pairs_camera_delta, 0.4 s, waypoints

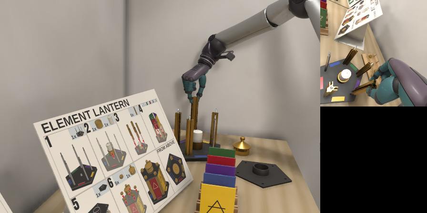R 129 -28 1153, -4 97 25, -83 11 -55, 6, tips 16 31 124, 16 60 125, 6 45 63, -10 43 56, -22 42 51. Base. Camera 1255, 3 -96 -26

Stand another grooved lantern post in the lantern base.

position x=-1 y=+46 z=+13 rotation rx=+0.0 ry=-0.8 rz=+0.2 grip=-6 thumb thumb_x=+3 thumb_y=+29 thumb_z=-12 index index_x=+5 index_y=-28 index_z=-13 middle middle_x=+0 middle_y=+0 middle_z=+0 ring ring_x=+0 ring_y=+0 ring_z=+0 little little_x=+1 little_y=-1 little_z=+0
